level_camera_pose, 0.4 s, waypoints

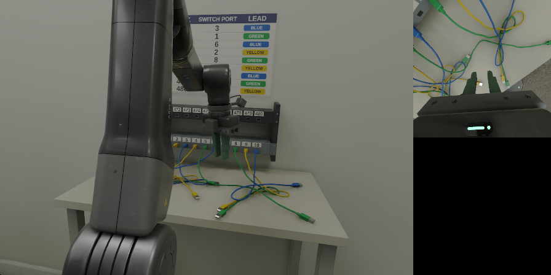R 51 215 736, 9 99 7, 67 -1 -74, 24. Base. Camera 1144, 1 22 98, 100 -3 0
R513554434509599507567499426024 B500500500

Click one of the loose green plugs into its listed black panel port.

R504554439520598502512500401021
